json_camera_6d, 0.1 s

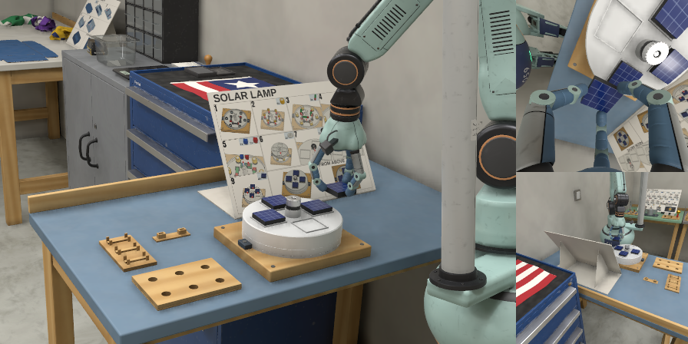R 171 26 1472, -2 91 41, -54 -35 76, 51, tips 0 -32 145, 30 16 146, -30 16 146. Base. Camera 655, 4 -94 -34
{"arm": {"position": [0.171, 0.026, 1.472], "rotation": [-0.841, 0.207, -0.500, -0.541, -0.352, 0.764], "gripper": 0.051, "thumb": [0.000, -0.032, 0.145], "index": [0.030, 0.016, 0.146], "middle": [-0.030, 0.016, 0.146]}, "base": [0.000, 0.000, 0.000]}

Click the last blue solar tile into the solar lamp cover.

{"arm": {"position": [0.136, 0.040, 1.435], "rotation": [-0.840, 0.197, -0.506, -0.543, -0.346, 0.766], "gripper": 0.036, "thumb": [0.000, -0.027, 0.143], "index": [0.018, 0.013, 0.142], "middle": [-0.018, 0.013, 0.143]}, "base": [0.000, 0.000, 0.000]}
